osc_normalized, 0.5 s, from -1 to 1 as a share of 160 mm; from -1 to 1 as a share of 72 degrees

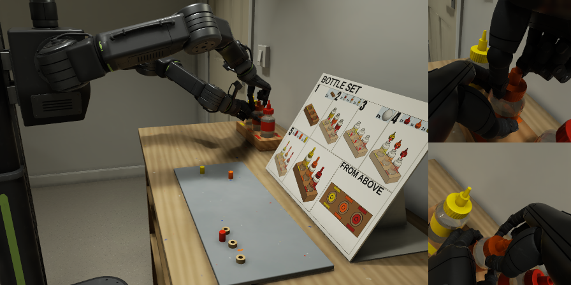R 672 -82 119, 0 1 -100, 100 -7 0, 14, tips 12 23 104, 15 60 105, 5 38 54, -8 36 47, -18 35 42. L 673 -84 80, 70 -42 -57, -51 -86 0, 39, tips 13 -14 105, 20 -64 105, 5 -65 105, -9 -36 47, -18 -35 43. Base. Camera 3 -1088 406, 42 85 -33, 89 -45 0

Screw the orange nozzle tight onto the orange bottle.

[-0.004, -0.010, -0.001, 0.000, 0.000, -0.122, 1.00, 0.016, 0.000, -0.006, 0.008, -0.001, -0.001, 0.000, 0.000, 0.000, 0.000, 0.000, 0.000, 0.000, 0.000, 0.000, 0.000, 0.000, 0.000, 0.000, 0.000, 0.000, 0.41, 0.000, 0.000, 0.000, 0.000, 0.000, 0.000, 0.000, 0.000, 0.000, 0.000, 0.000, 0.000, 0.000, 0.000, 0.000, 0.000, 0.000, 0.000]
